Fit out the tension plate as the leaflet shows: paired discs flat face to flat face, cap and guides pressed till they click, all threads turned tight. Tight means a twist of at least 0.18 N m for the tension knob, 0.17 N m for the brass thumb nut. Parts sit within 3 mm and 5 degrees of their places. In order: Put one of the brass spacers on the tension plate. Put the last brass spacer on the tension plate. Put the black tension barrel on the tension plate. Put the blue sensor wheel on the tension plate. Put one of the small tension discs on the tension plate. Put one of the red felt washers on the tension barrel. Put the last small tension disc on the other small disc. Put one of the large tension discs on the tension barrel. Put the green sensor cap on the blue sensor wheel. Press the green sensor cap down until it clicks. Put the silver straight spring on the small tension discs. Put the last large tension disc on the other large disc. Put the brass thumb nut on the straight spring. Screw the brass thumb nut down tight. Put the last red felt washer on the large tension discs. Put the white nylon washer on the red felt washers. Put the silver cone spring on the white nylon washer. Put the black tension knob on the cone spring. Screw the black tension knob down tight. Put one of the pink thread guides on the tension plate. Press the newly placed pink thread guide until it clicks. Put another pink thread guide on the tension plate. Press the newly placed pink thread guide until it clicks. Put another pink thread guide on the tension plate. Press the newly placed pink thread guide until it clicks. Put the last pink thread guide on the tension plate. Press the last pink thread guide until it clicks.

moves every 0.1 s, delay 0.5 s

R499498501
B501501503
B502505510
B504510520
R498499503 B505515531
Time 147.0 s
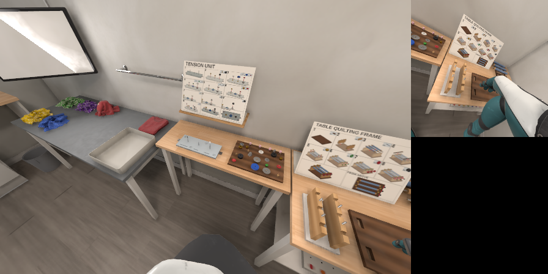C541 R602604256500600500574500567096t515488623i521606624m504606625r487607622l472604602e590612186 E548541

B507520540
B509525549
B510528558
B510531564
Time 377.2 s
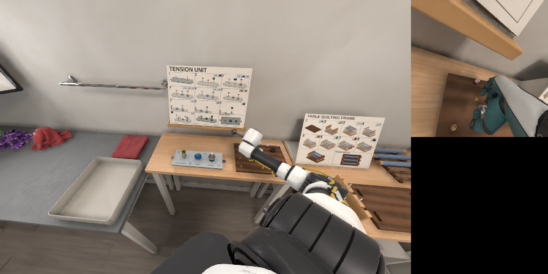C542 R566658392500600500555500584019t517523606i517571608m506544574r490540566l479539560e587601296 E463541

B505497472
B507495456
B508494447
B508494447
B506495457
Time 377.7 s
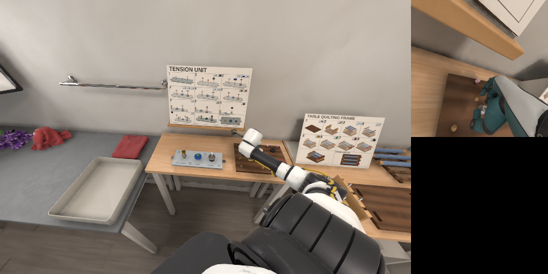C542 R566658392500600500555500584019t517523606i517571608m506544574r490540566l479539560e587601296 E463541

B504497472
hold
hold
hold
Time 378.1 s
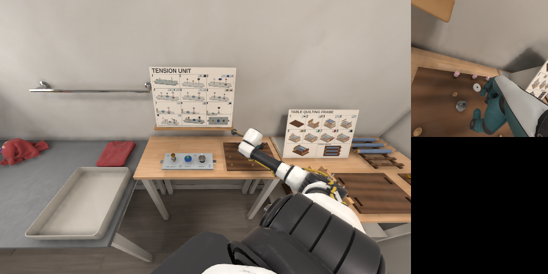C542 R566658392500600500555500584019t517523606i517571608m506544574r490540566l479539560e587601297 E463541

hold
hold
R510499500500502500500
R522499500500503500500
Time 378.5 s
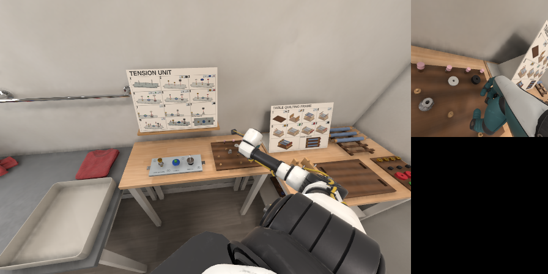C542 R566658392500600500555500584019t517523606i517571608m506544574r490540566l479539560e587601296 E463541

R534500501500504500500
R539501500500505500500
R531505500500505500500
R516509500
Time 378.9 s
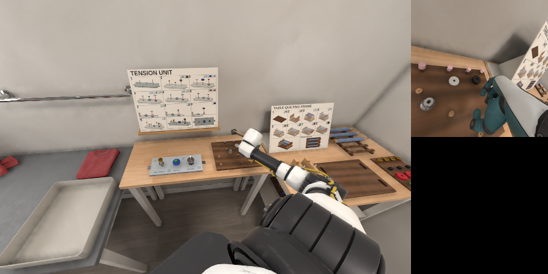C542 R567658392500600500555500584019t517523606i517571608m506544574r490540566l479539560e588600297 E463541

R505507499
hold
R499498499500500499500
hold
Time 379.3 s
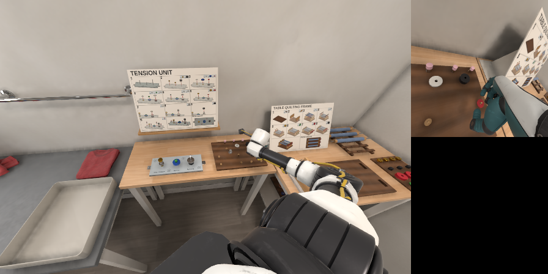C542 R579659393500600500559500580019t517523606i517571608m506544574r490540566l479539560e593591297 E463541

hold
hold
hold
hold
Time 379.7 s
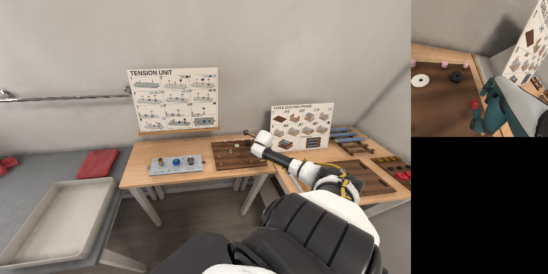C542 R584662393500600500561500579019t517523606i517571608m506544574r490540566l479539560e593592297 E463541

R500497499
hold
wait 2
R499501499
R499505498
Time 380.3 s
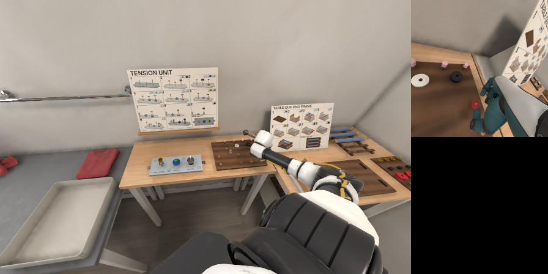C542 R584662393500600500561500579019t517523606i517571608m506544574r490540566l479539560e592593297 E463541

R499508498
R499509499
R499507499
R499504499t500505500i500495500
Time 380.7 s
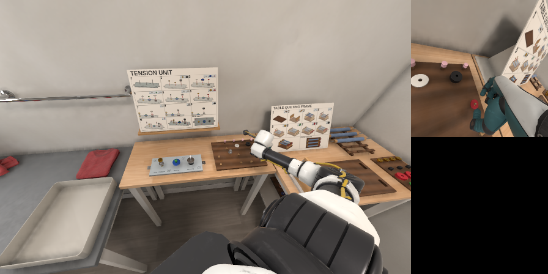C542 R584662393500600500561500579019t517523606i517571608m506544574r490540566l479539560e592593297 E463541

R499501500
R499500500i500495500
Rt500502500i501495500
Ri501495500
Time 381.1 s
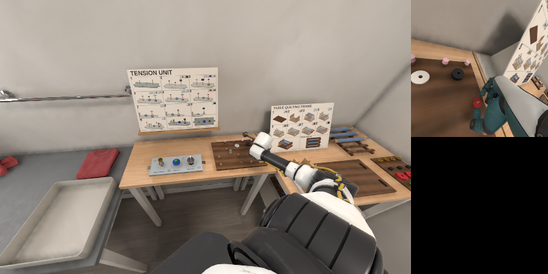C542 R584666392500600500561500579019t517523606i517571608m506544574r490540566l479539560e590598296 E463541

Rt500502500i500494500
Rt500499499i500499499l500500499
Rt500502498i500497497m500500497r500500497l500500498
Rl501500497
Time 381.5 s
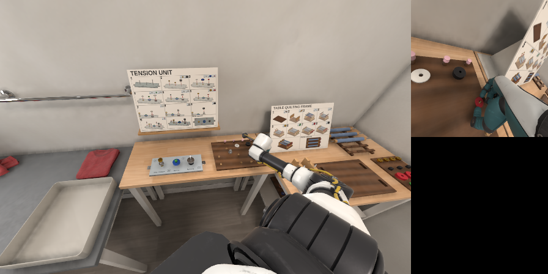C542 R584667393500600500561500579013t517527606i517566608m506544574r490540566l479539560e589599296 E463541

Rt501504499i501496498m500500497r500500497
Ri501496499m500500497r500500497l501500497
Rm500500497r500500497
Rt500502499m500500497r500500497l500500498
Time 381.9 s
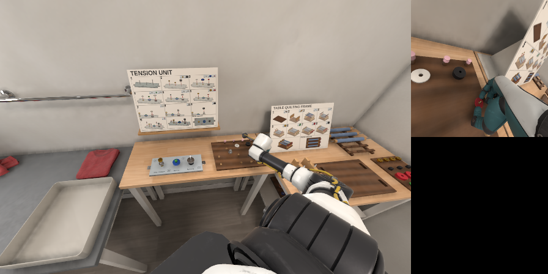C542 R584667393500600500561500579011t517528607i518563609m506544574r490540566l479539560e589599296 E463541

Rm500500497r500501497l500500498
hold
R500497499m500500497l500501498
R500488499
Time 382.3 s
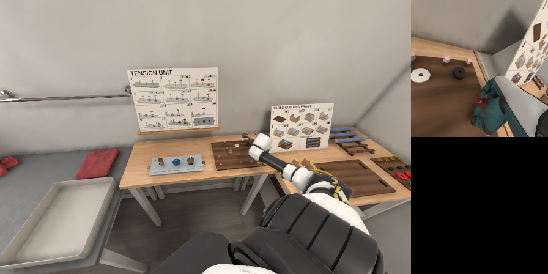C542 R584667393500600500561500579009t518529606i518562607m506544570r490540563l479539556e589599296 E463541

R498478499m500501498r500501499l500501499
R493479498500496500500
R486487497500492500500
R472491494500490500500
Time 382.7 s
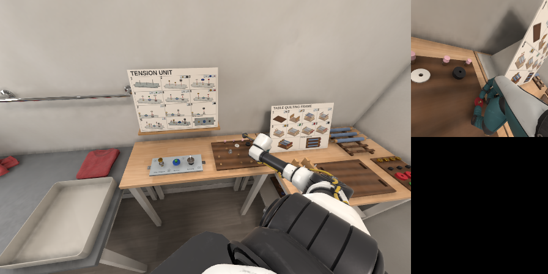C542 R584667393500600500561500579009t518529606i518563607m506544567r490540559l479540554e589599296 E463541

R458491492500489500500
R451491491500488500500
R448491491500489500500
R448491491500489500500
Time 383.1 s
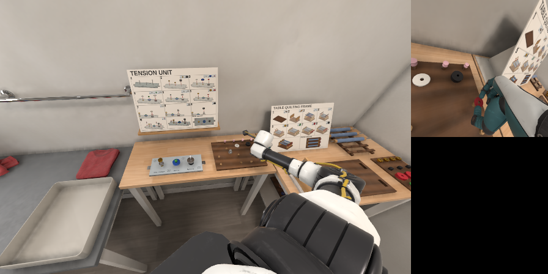C542 R583661392500600500560500580009t518529607i518563608m506545564r490541558l478541552e594591297 E463541

R448492491500489500500
R448492491500489500500
R448492491500489500500
R448492491500488500500
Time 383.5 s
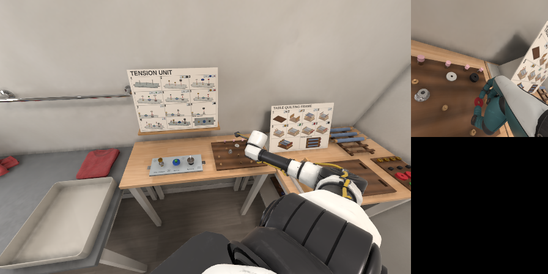C542 R564657389500600500544499590010t518529607i518563608m506545564r490541558l478541552e591596295 E463541

R448492491500488500500
R448492491500488500500
R448492491500488501500
R448492491500489501500
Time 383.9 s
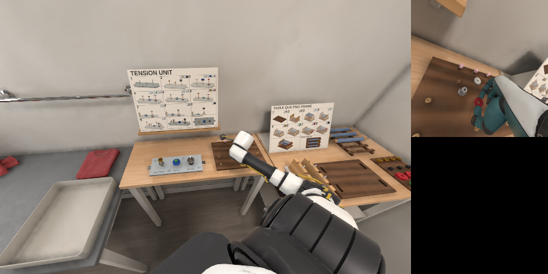C542 R545655386500600500531499595010t518529607i518563608m506545564r490541558l478541552e582609293 E463541

R449492491500489500500
R448492490500489500500
R449492490500490500500
R450492491500489500500
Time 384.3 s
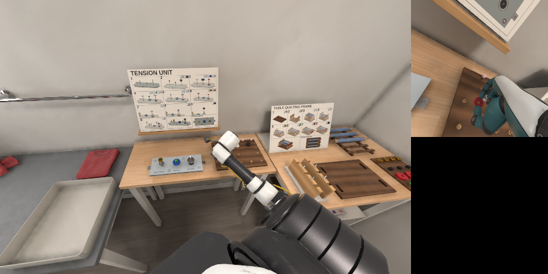C542 R523652382501600500514500599010t518529607i518562608m506545564r490541558l478541552e562623291 E463541

R453494492500488500500
R464500493500489500500
R478505495500490500500
R491504497
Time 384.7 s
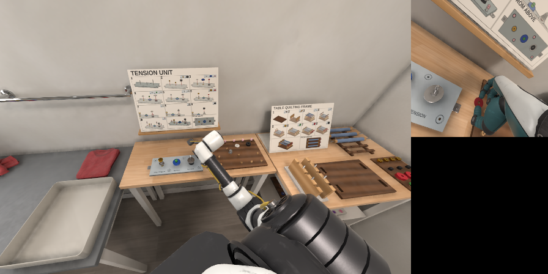C542 R499649378500600500495500600010t518529607i518562608m506545564r490541558l478541552e533631288 E463541

R498500498500498501500
hold
hold
Rt500503498i500497500r499501499
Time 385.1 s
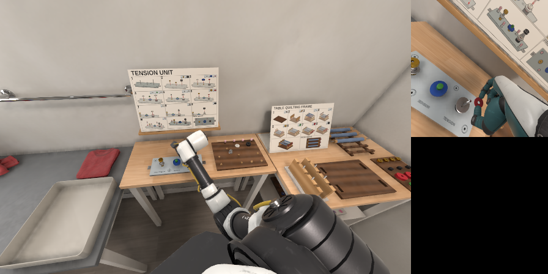C542 R482648375501600500479500598010t518529607i518562608m506545564r490541558l478541552e520631286 E463541

hold
R499499499
R499501499
R500502499
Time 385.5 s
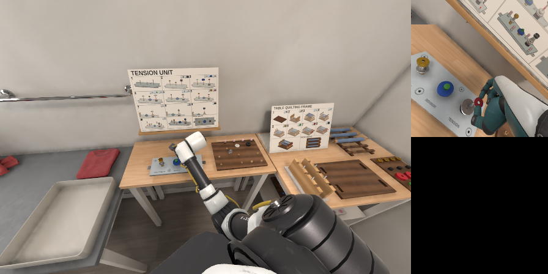C542 R480649375500600500475500597010t518529607i518562608m506545564r490541558l478541552e520631286 E463541

R500503499
R500503499t500502498i501495498
R499503499
R500504499
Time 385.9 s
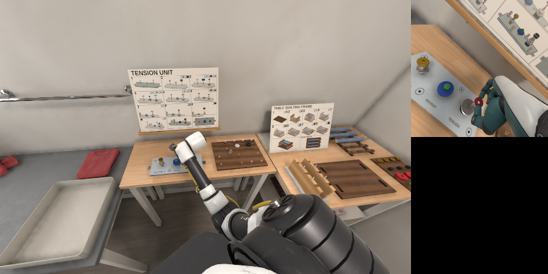C542 R480649375500600500475500597009t518530606i518563609m506545564r490542557l478541552e520631286 E463541

hold
hold
hold
R499509499
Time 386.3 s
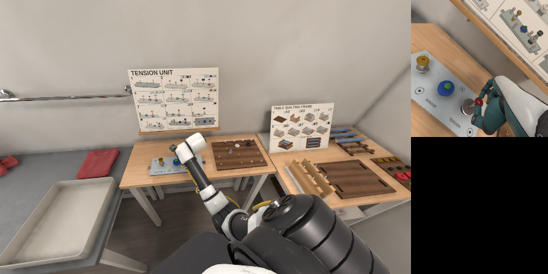C542 R480651375500600500475500597009t518530606i518563609m506545564r490542557l478541552e520631285 E463541

R499519499
R500520499
R500515500t499501499i500496498
R500508499t500501500i500499500
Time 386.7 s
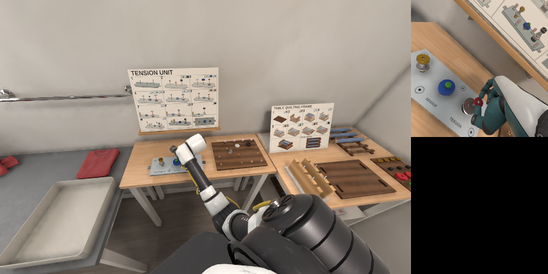C542 R480652375500600500475500597009t518530606i518563609m506545564r490542557l478541552e521631285 E463541

Rt500499500i500501500
Rt500497500i500504500
Rt500495500i500506500
Rt499494501i499507500m500499505r500499504l500499502
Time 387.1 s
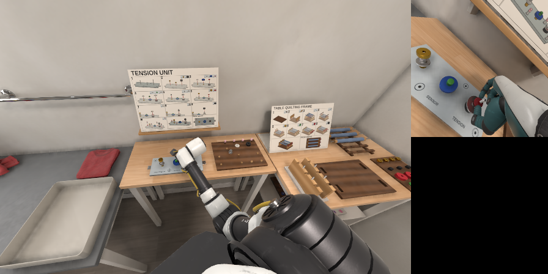C542 R480659375500600500475500597009t518530606i518563609m506545564r490542557l478541552e521632283 E463541

R499498499t499496500i499504499m500500506l501498503
Rm500500506l501499505
Rt500500499m500500505r500500502
R501497500t499497500i499503500m500499504r500500502l500500503
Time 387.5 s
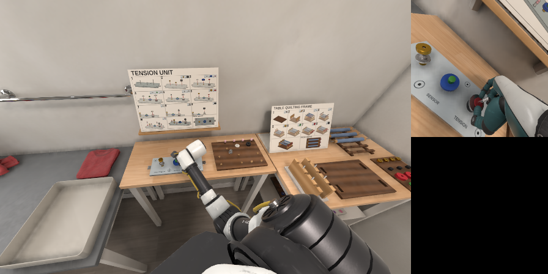C542 R480661375500600500475500597013t518528607i518565609m506545564r490542557l478541552e522632282 E463541

R507491503500502500500r500500502
R516486508500504500500i500502500r500500502l500500502
R529488514500505500500m500500501r500500502
R541493520501506500500
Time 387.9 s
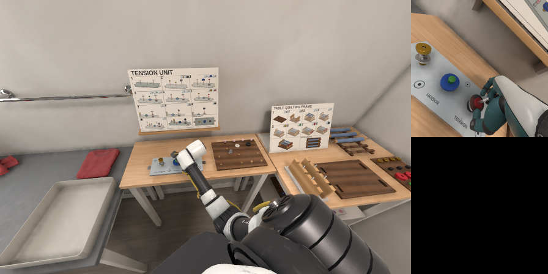C542 R480661375500600500475500597020t517523607i517570608m506544570r490541561l479539556e521632282 E463541

R547498520500506500500r500499501
R547500518500505500500r500499501
R546501517500506500500
R547502516500506500500
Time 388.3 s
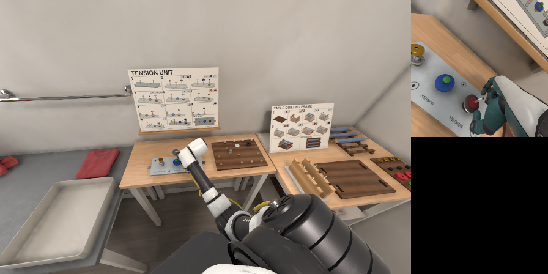C542 R483658377500600500478500598024t516520607i516573608m506543573r490541564l478539559e524632285 E463541

R548499516501506500500
R548497516500507499500
R548494518500507499500
R547492520501507500500
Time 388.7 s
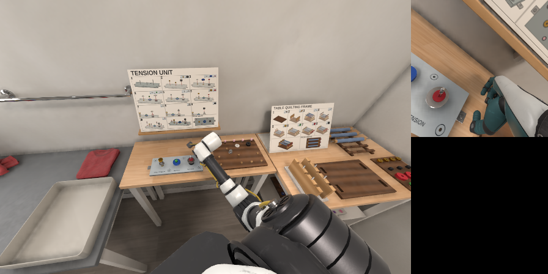C542 R504658386500600500487500599024t516520607i517573608m506544574r490540566l478539560e546627293 E463541

R546494521500507500500
R543498522500507500500
R541503524501508500500
R537509523501508499500
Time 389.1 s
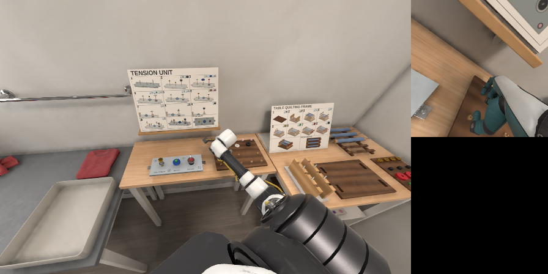C542 R525658394500600500497500600024t516520607i517573608m506544574r490540566l478539560e563619298 E463541

R526513516500507499500
R513514507500506499500
R503509501
R500502499
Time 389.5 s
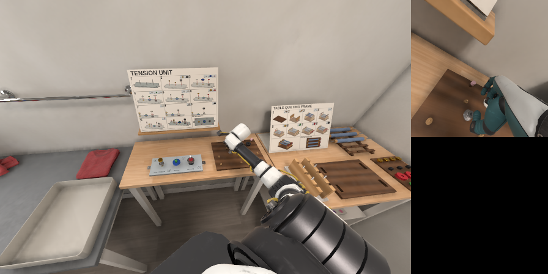C542 R545657404500600500508500600024t516520607i517573608m506544574r490540566l478539560e570611303 E463541

hold
hold
hold
R499502499
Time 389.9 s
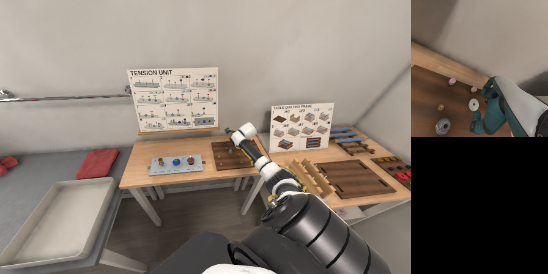C542 R554663410500600499518501598024t516520607i517573608m506544574r490540566l478539560e566611306 E463541

R499505499
R499507499
R499508499
R499507499
R499504499t501506500i500495500
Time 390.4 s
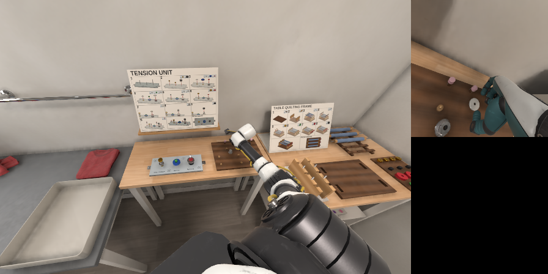C542 R554663410500600500518500598024t516520607i517573608m506544574r490540566l478539560e565611306 E463541

R500502499
Ri501495500
Ri500495500
R499499498i501495500
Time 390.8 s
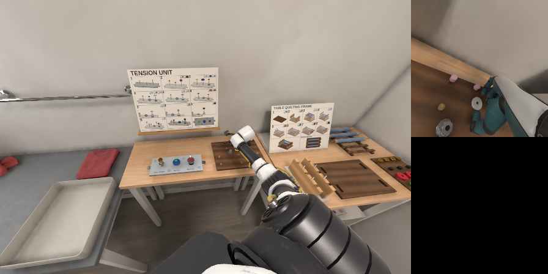C542 R554667410500600500518500598024t516520607i517573608m506544574r490540566l478539560e563613306 E463541

Rt500498499i500499499
Rt500501498i501498498m500500498r500500499l501500499
Rm500500497r500500497l501500497
Rt500504499i500497499m500500497
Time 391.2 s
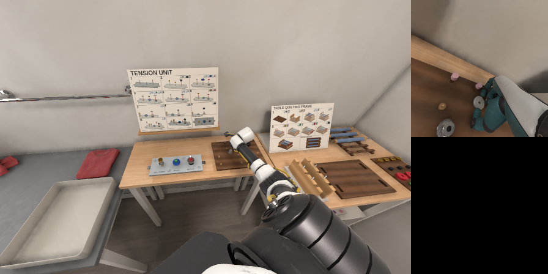C542 R554668410500600500518500598016t517525607i517568608m506544574r490540566l478539560e563613306 E463541

Rm500500497r500500497l501500497
Ri500496500m500500497r500500497l500500498
Rm500500497l500500498
Rm500500497r500500497l500500498
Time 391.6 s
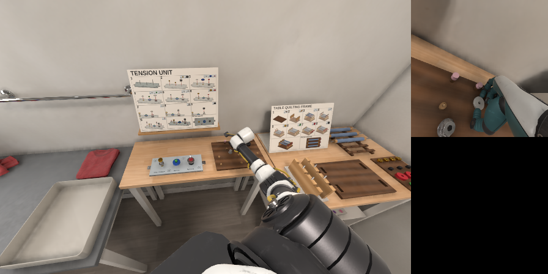C542 R554669410500600500518500598015t517525606i518566607m506544573r490540565l479539559e563613306 E463541

hold
Rm500500497r500501498l500501498
R500498499
R500491499
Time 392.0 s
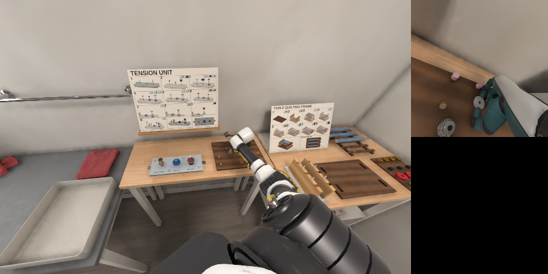C542 R554669410500600500518500598014t517526606i517566607m506544569r490540561l479539555e563613306 E463541

R499484499m500501499r500501499l500501499
R495478496500498500500
R488477491500496501500
R476481483500494500500t500500499i501497498m500500501r500501500l501500500
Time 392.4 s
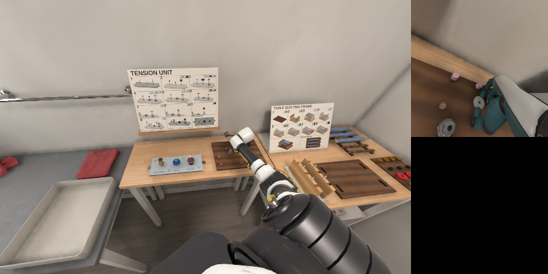C542 R554668410500600500518500598014t517526606i517566608m506544565r490541558l478540553e563613306 E463541

R464486476500494500500t500499500m500500502r500500501l501499501
R457491473500494500500r500500502l501499502
R455493473500494500500m500499502
R455493474499493500500t500503499i500497500
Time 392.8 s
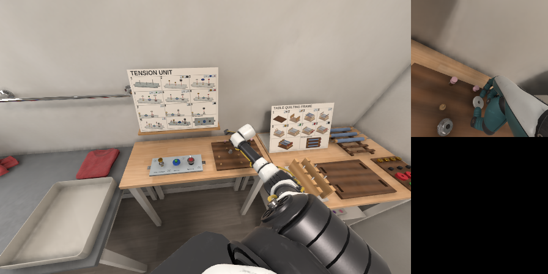C542 R552661408500600500515500599014t517527606i517566608m506545564r490541557l478541552e567611305 E463541

R454492475499493500500
R453491477500493501500t500504499i500496499m500500499
R452490478500493501500i501495498m500501499r500501499l500501499
R453490479500493500500t501504499m500501498
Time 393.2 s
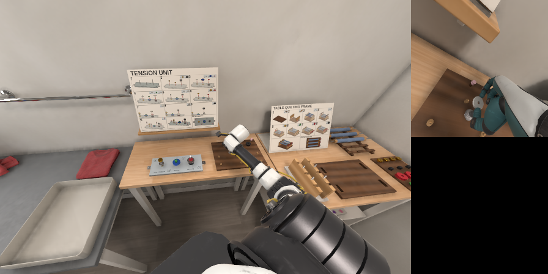C542 R535657398500600501506499600015t517525607i518565607m506544566r490541559l479540554e567616299 E463541

R452489480500493500500t500502499i500496499m500500499
R452489481499493500500m500500501l500499500
R452487482499493500500r500499501l500499501
R452487483500493500500i501496498m500500502
